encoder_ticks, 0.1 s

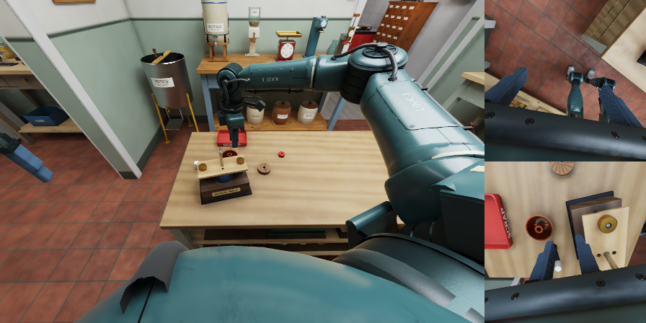R joints 101 33 -107 82 -79 80 145, 533 -179 169, 0 1 -100, -99 14 0, 31. L joints 121 60 -105 106 -72 98 -135, 421 292 300, 0 0 -100, 0 -100 0, 110. Torso joints 400. Base. Head -23 46. Camera 104 -31 529, 64 -27 -72, -39 -92 0
3201,2427,829,2986,1151,2963,3698,31,3427,2733,859,3255,1230,3165,515,110,400,0,0,2048,1789,2569

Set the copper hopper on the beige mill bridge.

3143,2350,836,2810,1143,2950,3520,31,3427,2733,859,3255,1231,3165,515,110,400,0,0,2048,1789,2569
